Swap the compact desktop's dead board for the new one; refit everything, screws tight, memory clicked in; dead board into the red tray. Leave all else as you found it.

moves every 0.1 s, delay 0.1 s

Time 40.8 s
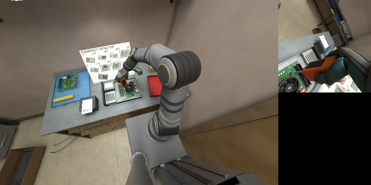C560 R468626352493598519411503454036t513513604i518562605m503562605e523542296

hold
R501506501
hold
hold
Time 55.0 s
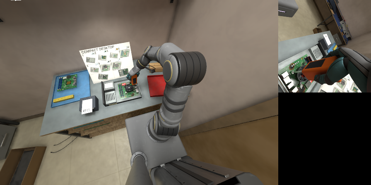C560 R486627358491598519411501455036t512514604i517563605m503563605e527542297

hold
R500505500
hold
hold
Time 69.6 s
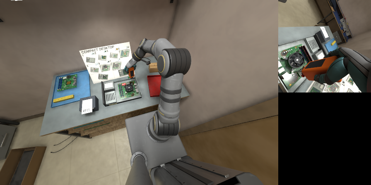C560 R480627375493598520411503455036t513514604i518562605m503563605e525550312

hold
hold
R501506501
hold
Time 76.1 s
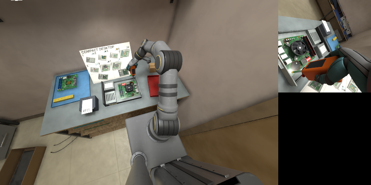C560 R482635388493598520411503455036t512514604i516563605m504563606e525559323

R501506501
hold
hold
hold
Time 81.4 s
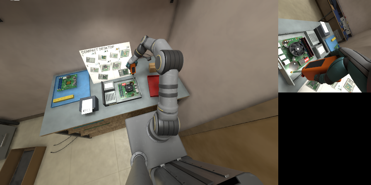C560 R482629388493598520411503455036t513514605i517563605m504563606e525558321

R472478475t501522495i500486497m500492498
R463488467
R458495462
R458499462
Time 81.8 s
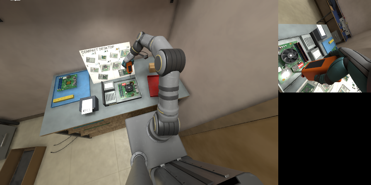C560 R475621381493598520411503455036t512514605i518563605m503563606e523552315

R468504470
R481508482
R492508492
hold
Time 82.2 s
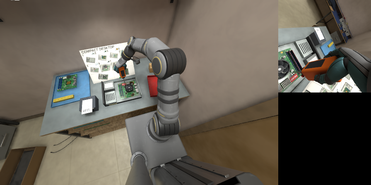C560 R463623371493598520411503455036t512514605i518563605m503563606e521549310

hold
hold
Rt502521495i499487497
hold
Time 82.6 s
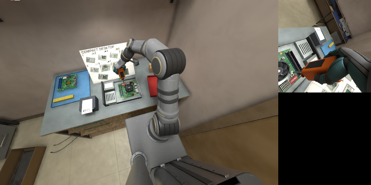C560 R463624370493598520411503455036t512514605i518563605m503563606e521549310

R501500500
R499502501
R499504501
R499504501
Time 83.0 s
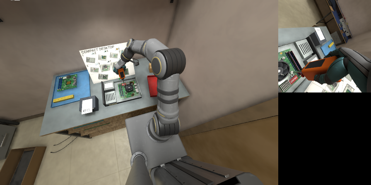C560 R462624370493598520411503455036t513514605i518563605m503563606e521549310

R500504500
R500504500
R501503500
hold
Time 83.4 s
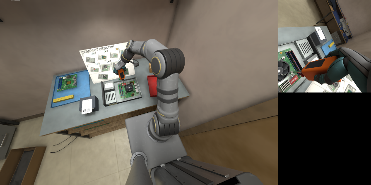C560 R462626370493598520411503455036t513514605i518563605m503563606e520550311

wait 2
Rt502525494i499485496m500491497
R500502500t503527493i499483496m500490497
R500504500
R500505500t503528492
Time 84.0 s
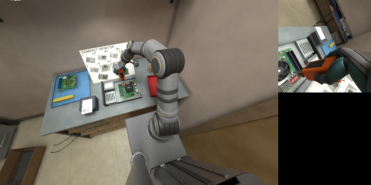C560 R462627370493598520411503455036t512514604i517563605m503563605e520550311

hold
hold
R501505501
hold
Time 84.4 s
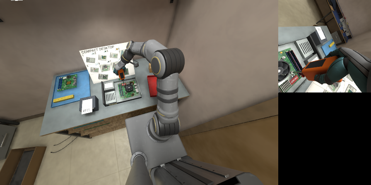C560 R462627370493598520411503455036t512514604i517563605m503563605e520550311

R501506501
hold
hold
hold
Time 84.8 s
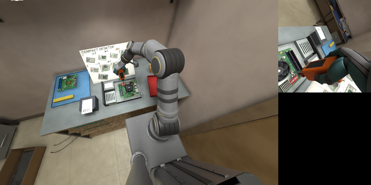C560 R462627370493598520411503455036t512514604i517563605m503563605e520550312

hold
R500505501
hold
R501506501
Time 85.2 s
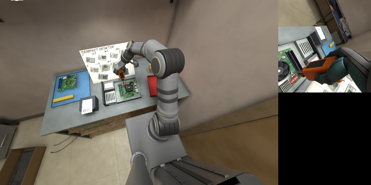C560 R462627370493598520411503455036t512514604i517563605m503563605e520550311

R501506501
hold
hold
hold
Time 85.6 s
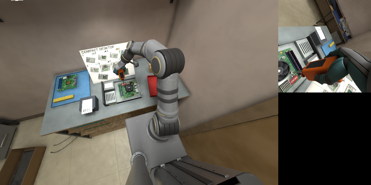C560 R462627370493598520411503455036t512514604i517563605m503563605e520550311

R501506501
hold
R501506501
R500506501
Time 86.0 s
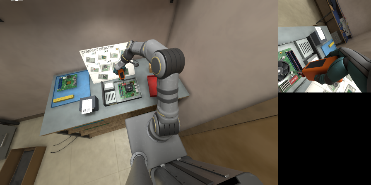C560 R462627370493598520411503455036t512514604i517563605m503563605e520550311

hold
R500506501
hold
hold
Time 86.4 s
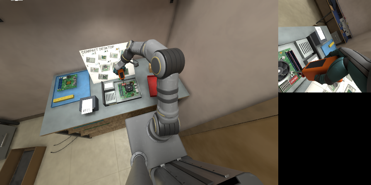C560 R462626370493598520411503455036t512514604i517563605m503563605e520550311

hold
hold
hold
hold
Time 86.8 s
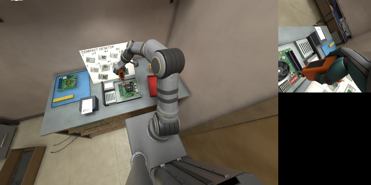C560 R462626370493598520411503455036t512514604i517563605m503563605e520550311

hold
R501505501
hold
R501506501
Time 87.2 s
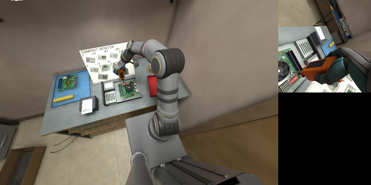C560 R462626370493598520411503455036t512514604i517563605m503563605e520550311

hold
hold
hold
hold
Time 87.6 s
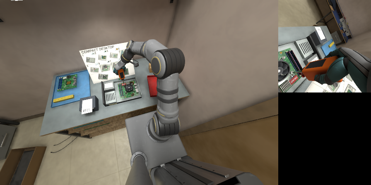C560 R462626370493598520411503455036t512514604i517563605m503563605e520550311

hold
hold
hold
hold
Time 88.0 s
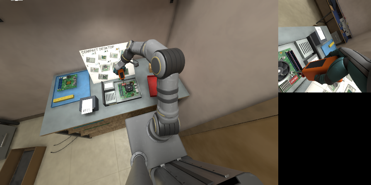C560 R462626370493598520411503455036t512514604i517563605m503563605e520550311

hold
hold
hold
hold
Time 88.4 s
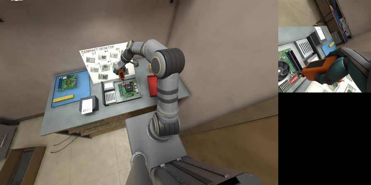C560 R462626370493598520411503455036t512514604i517563605m503563605e520550311

Rt502527493i501482495
hold
hold
hold
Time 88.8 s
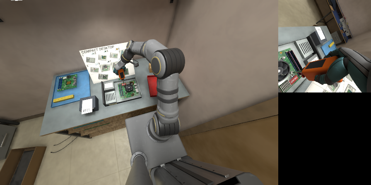C560 R462626370493598520411503455036t511514604i518562605m503563605e520550311

hold
hold
hold
Rt505528493i499484496
